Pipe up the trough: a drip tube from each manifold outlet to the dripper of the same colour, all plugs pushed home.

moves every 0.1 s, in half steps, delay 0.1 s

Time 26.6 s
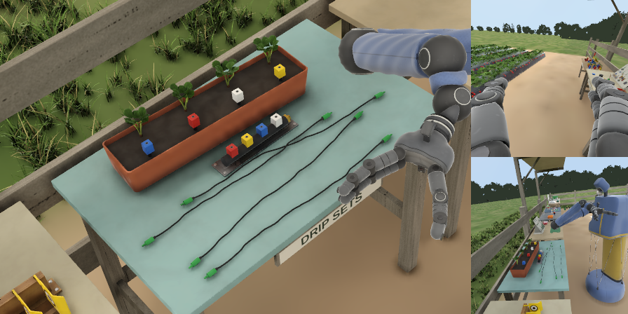C547 R544783468445517419417500556153t500408677i515590678m485590678e551821624

R501498497
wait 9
R503496495
R503490495e503498503
R501480496e506490505
R501468497e506480506
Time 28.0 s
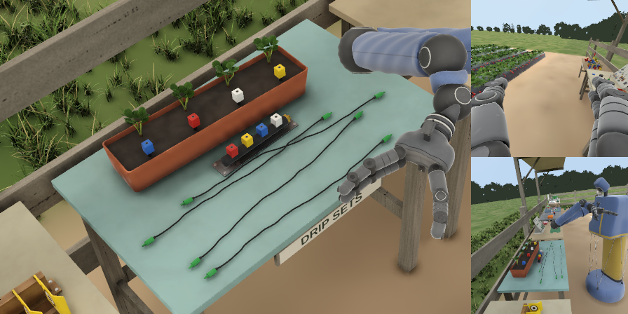C547 R544782468445517419417500556153t500408677i515590678m485590678e550820624

R503460497e506470505
R503452497e504460505
R501446496e502452506
R501450496e504460505
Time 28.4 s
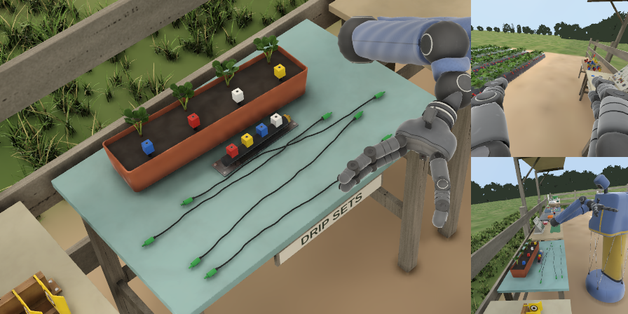C547 R544773468444517419417500556153t500408677i515590678m485590678e550812624

R501452496e504464505
R503454497e506466505
R503456497e506466505
R503456497e506466505
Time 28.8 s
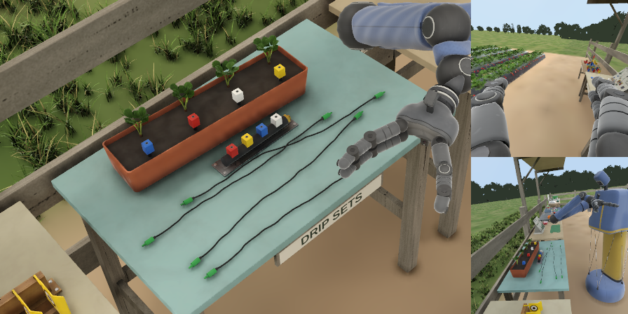C547 R544763468445517419417500556153t500408677i515590678m485590678e550801624

R501456496e506470505
R501454496e506468505
R501454496e506466505
R503456497e506466505
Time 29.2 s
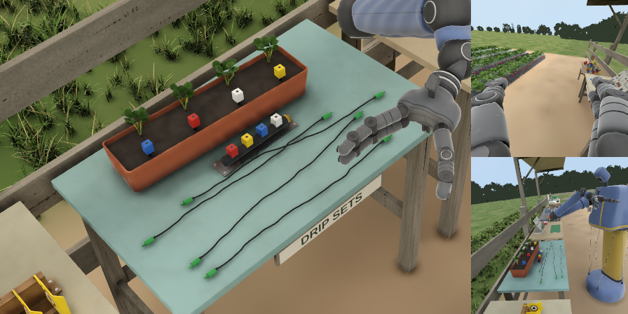C547 R544754468445517419417500556153t500408677i515590678m485590678e550792624

R503460497e506472505
R501460497e506474505
R501460496e506472505
R503458495e506468505
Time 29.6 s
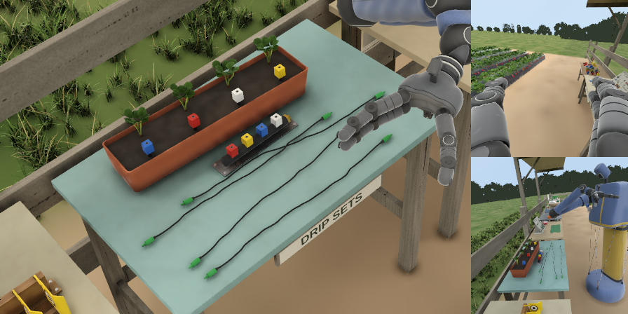C547 R544747468444517419417500556153t500408677i515590678m485590678e550783624

R503456495e506466505
R503456495e506470506
R501456496e506470506
R501454497e506468506
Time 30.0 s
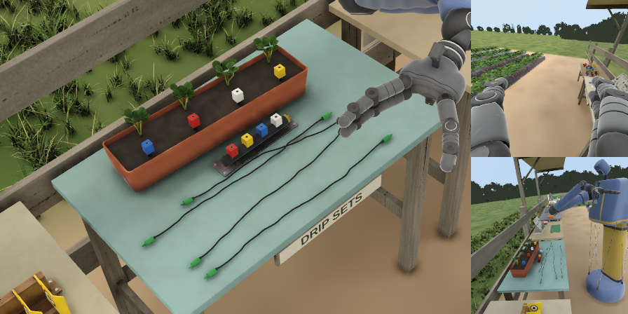C547 R544737468445517419417500556153t500408677i515590678m485590678e550775624

R501458497e506470505
R503462495e506474505
R503460495e506472505
R503460495e506474505
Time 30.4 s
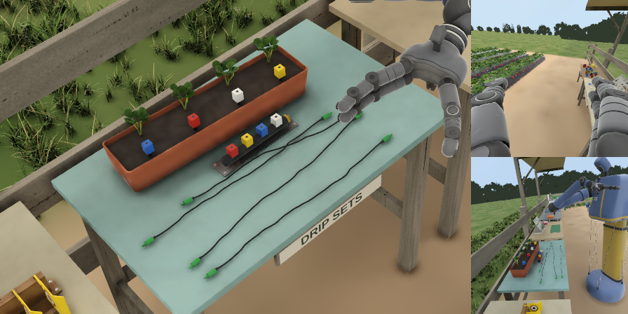C547 R544728468444517419417500556153t500408677i515590678m485590678e550766624

R503466497e508484506
R503478497e510496505
R501488496e510504505
R501496496e508510506
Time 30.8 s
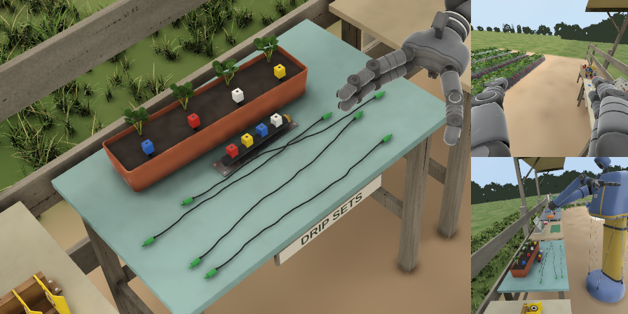C547 R544723468445517419417500556153t500408677i515590678m485590678e550760624

Re506510505
hold
hold
hold
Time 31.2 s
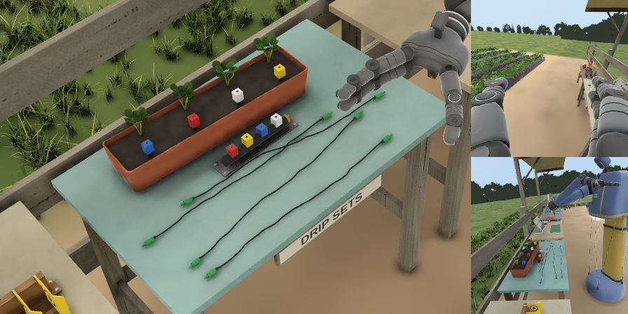C547 R544722468444517419417500556153t500408677i515590678m485590678e550760624

B502503499
B505509497
B510517495
B515525492
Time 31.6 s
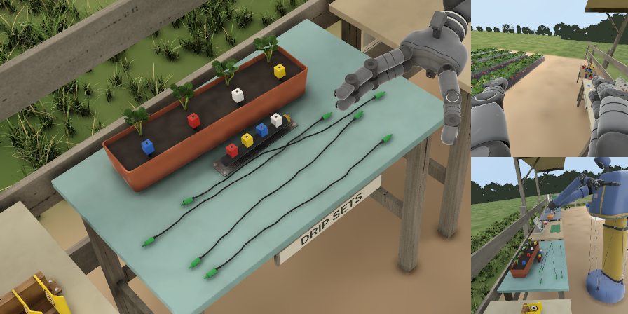C547 R542722468444517419418500557153t500408677i515590678m485590678e549760623

B521533489
B525540487
B529546486
B531550484
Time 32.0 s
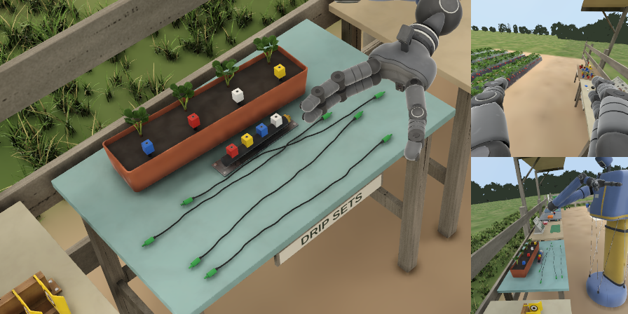C547 R526723461441517421420500560153t500408677i515590678m485590678e540761617

B535556482
B537559481
B538560481
B538561481
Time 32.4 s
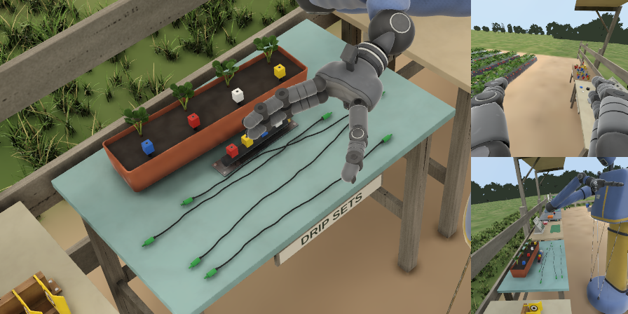C547 R501722454437517424423500564153t500408677i515590678m485590678e524760609

B538561481
B537559482
B535557482
B533553483
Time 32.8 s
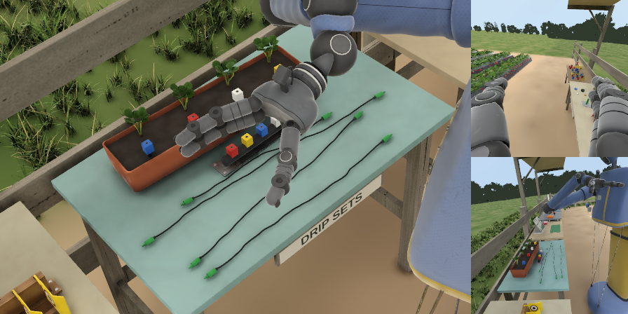C547 R474722446433517427426500568153t500408677i515590678m485590678e505760601

B529547485
B525541488
B521534489
B517527491
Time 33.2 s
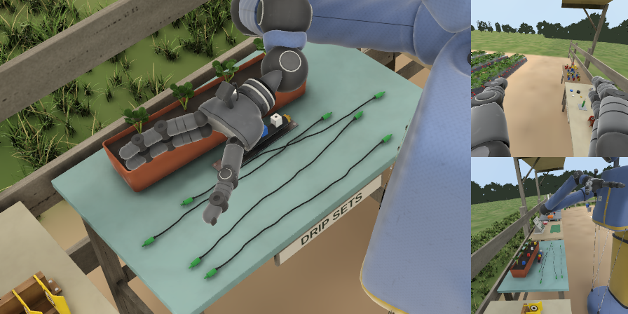C547 R453723441430517430429500571153t500408677i515590678m485590678e490760594

B512519494
B507511497
hold
hold
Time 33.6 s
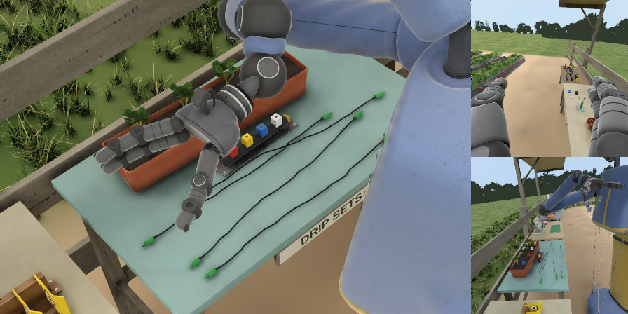C547 R445723440429518431430500572153t500408677i515590678m485590678e483759592

hold
hold
hold
hold
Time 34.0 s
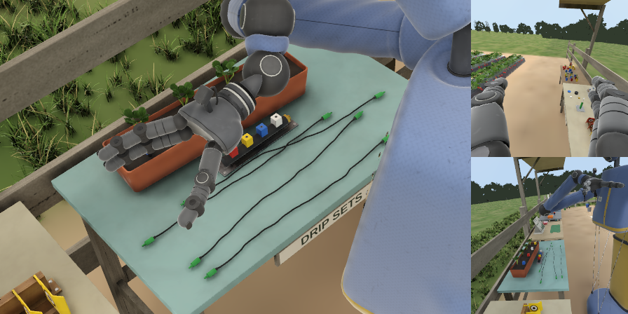C547 R446722441429517431430500572153t500408677i515590678m485590678e483760592

hold
hold
hold
R499504504t500507500i500493500m500493500
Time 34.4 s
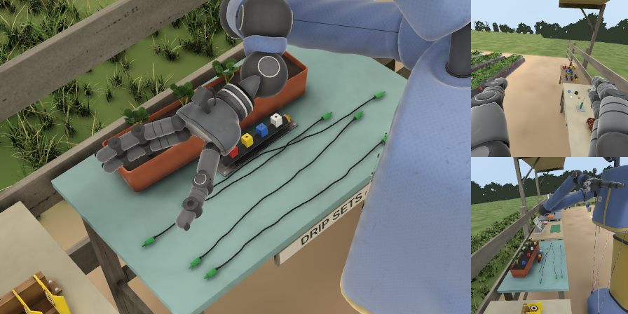C547 R445722440429517431430500572153t500408677i515590678m485590678e483760592

R494512514t500512500i500488500m500488500
R488524535501500497500t500511500i500489500m500489500
R482534554503500497500t500509499i500490499m500490499
R474548576506500494500t500507499i500490499m500490499
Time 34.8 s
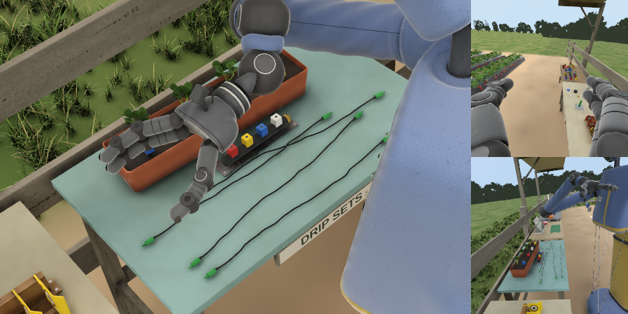C547 R444726446429518432431501572135t500420677i515578679m485578679e488766595

R470558589510500491500t500506500i500489500m500489500
R466562599513500488500t500506500i500488500m500488500
R466564599516500484500t500507500i500488500m500488500
R464566599517500482500t500508500i500488500m500488500
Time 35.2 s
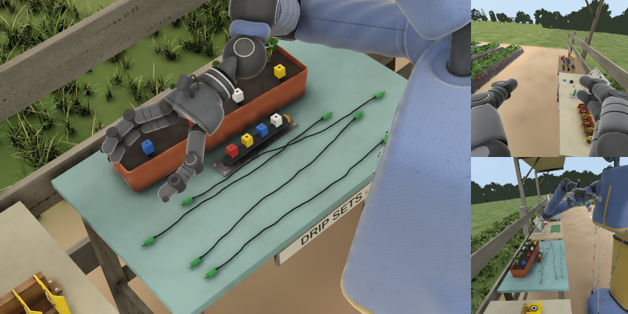C547 R437739466431528433430500572113t500429677i515563678m485563678e505776609

R463564600519500481500t500508500i500488500m500488500
R463564600519500481500t500509500i500488499m500488499
R463562602521502479500t500509500i500488494m500488494
R464562599521502479500t500509500i500488488m500488488
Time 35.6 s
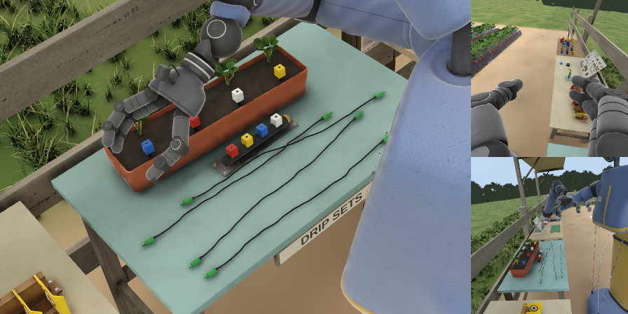C547 R430753488436545437430500571087t500439677i515548677m485548677e520775621

R466558592521500479500t500509500i500487484m500487484
R474548571518500484500t500510498i500489488m500489488e527454531
R481532552515502487500t500512492i500490494m500490494e523442533
R484526541512502490500t500512486i500491498m500491498e523428533
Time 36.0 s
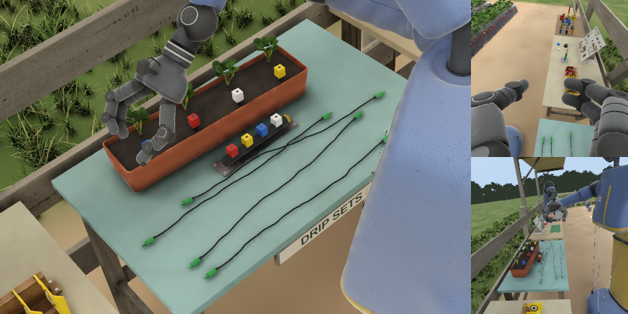C547 R424764505443559443430501571062t500449676i515533662m485533662e527767628

R485524538512500490500t500512485i500495500m500494500e530400541
R485524538510500491500t500511490i500495500m500495500e537374545
R487522538510500491500t500508495m500497500e535368537
R487522538510500491500t500506499i500497500e524372524
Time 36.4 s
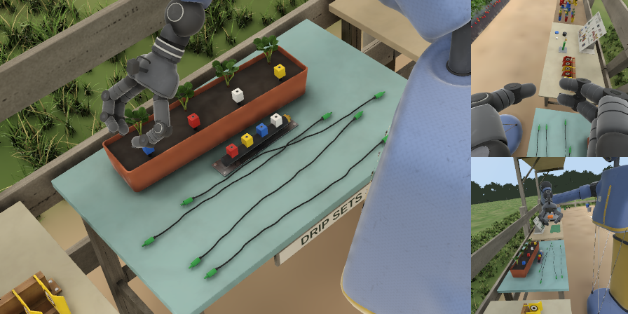C547 R420771516448568449430500572035t500467659i515525660m485524660e532747636

R486522540510500491500t500505500
R486526542511500488500t500506500e519374509
R487530544511500488500t500504499i500499499m500499499e517354501
R487528550513500488500t500501500i500500499m500499500e515342493
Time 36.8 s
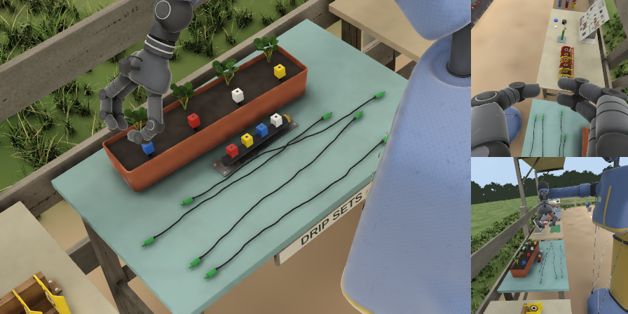C547 R417777524453575453430501571026t500474659i515523660m485523660e535726639

R492536555515500487500t500501499i500498499m500498499e507366483
R496540560515500487500t500500501i500500501m500500501e500376473
R498542566516500484500t500501501e493380464
R512550576517502482500e492394463
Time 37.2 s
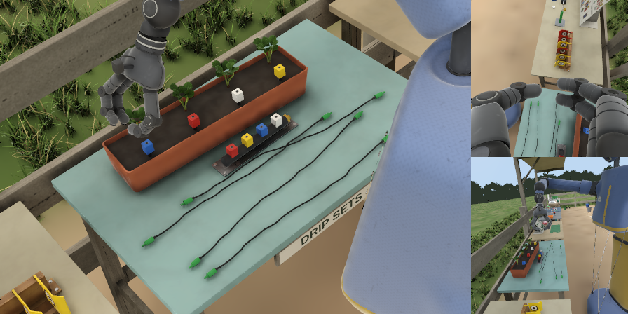C547 R416786537460583461430500572025t500475658i515522660m485522660e536695635

R527560586521504479500t500501500e490410463
R547562590522520476500e496440474
R563560585521538474500e501478491
R576558574517558474500e506510506
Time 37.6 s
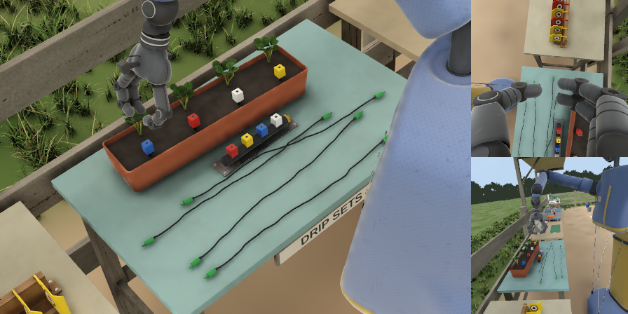C547 R423798556471593476437501578024t500476659i515522660m485523661e535676628

R580552567513572475500
R579546557509580476500
R577544551507584477500
R572542548503584478500e501518508
